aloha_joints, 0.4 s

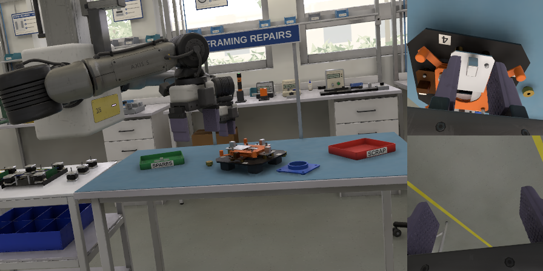R joints 89 70 -81 108 93 -98 66, 470 -400 257, 0 0 -100, 47 88 0, 94. L joints 76 62 -87 121 80 -85 28, 429 282 126, 0 -1 -100, 52 85 -1, 33. Torso joints 372. Base. Camera 677 -1312 412, -21 96 -18, 98 19 -12
[1.326, 1.074, -1.521, 2.116, 1.388, -1.483, 0.493, 0.35, 1.558, 1.221, -1.411, 1.885, 1.615, -1.709, 1.159, 1.00, 0.372, 0.000, 0.000, 0.000]

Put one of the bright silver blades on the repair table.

[1.303, 1.030, -1.530, 2.061, 1.364, -1.463, 0.490, 0.35, 1.558, 1.221, -1.411, 1.886, 1.615, -1.710, 1.159, 1.00, 0.372, 0.000, 0.000, 0.000]
